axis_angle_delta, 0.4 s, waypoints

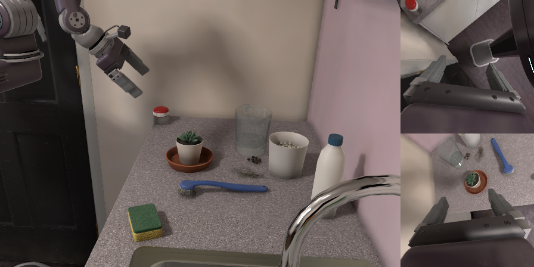R 158 -515 277, 46 -50 -73, -89 -31 -34, 94. L 300 25 316, -12 -42 -90, -88 46 -10, 94. Camera -681 -1048 563, 84 35 -41, 39 -92 2

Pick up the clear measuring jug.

right position: 0.0 0.0 -8.6
left position: 0.0 0.0 -8.6
